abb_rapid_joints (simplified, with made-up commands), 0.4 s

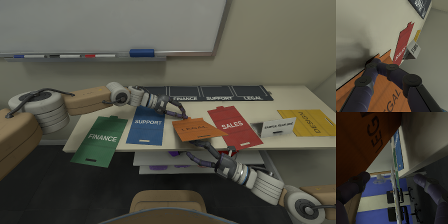R joints 43 58 -113 127 40 3 -141, 300 -87 801, 53 85 -8, -16 0 -99, 66, tips 0 -42 146, 0 41 147. L joints 77 12 -97 62 -19 32 -100, 478 -81 800, -2 -92 -40, 33 -38 86, 0, tips 0 -17 140, 0 -26 158. Torso joints 373. Base. Head 0 50. Camera 112 -1 1237, 64 0 -77, 0 -100 0
T_ROB_R: MoveAbsJ [42.6,57.5,-113.2,127.1,39.8,2.7,-140.9], v10, fine, tool0;
T_ROB_R: g_MoveTo 66.3;
T_ROB_R: Set_thumb [0.0,-41.6,146.0];
T_ROB_R: Set_index [0.0,41.3,146.6];
T_ROB_L: MoveAbsJ [76.9,12.4,-96.9,62.4,-18.7,32.2,-99.8], v10, fine, tool0;
T_ROB_L: g_MoveTo 0.0;
T_ROB_L: Set_thumb [0.0,-17.1,140.3];
T_ROB_L: Set_index [0.0,-25.6,157.8];
Set_torso [372.8];
Set_base [0.0,0.0,0.0];
Set_head [0.0,49.9];

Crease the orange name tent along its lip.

T_ROB_R: MoveAbsJ [39.8,56.1,-113.5,124.3,41.9,5.7,-143.0], v40, fine, tool0;
T_ROB_R: g_MoveTo 66.4;
T_ROB_R: Set_thumb [0.0,-40.9,146.1];
T_ROB_R: Set_index [0.0,40.9,146.5];
T_ROB_L: MoveAbsJ [76.9,12.3,-97.2,62.1,-19.0,32.1,-99.9], v10, fine, tool0;
T_ROB_L: Set_thumb [0.0,-33.1,126.3];
T_ROB_L: Set_index [0.0,-17.6,157.3];
